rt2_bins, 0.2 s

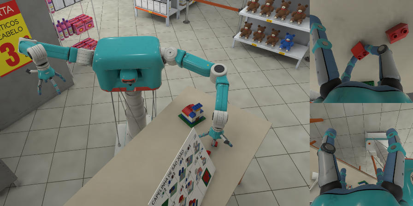R 327 -393 326, 0 0 -100, -70 71 0, 126, tips 0 -73 123, 72 0 123, 0 72 123, -72 0 123. L 516 492 23, 0 1 -100, 93 -37 0, 28, tips 0 20 124, 94 0 111, 0 -22 124, -94 0 110. Base. Camera 1314 167 1137, -71 -1 -70, 2 100 -3

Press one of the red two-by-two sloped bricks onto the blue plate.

0 128 128 128 128 128 128 0 128 128 128 128 128 128 128 128 128 128 128 128 120 125 145 128 128 139 234 128 114 118 124 128 131 128 146 111 131 128 132 128 128 128
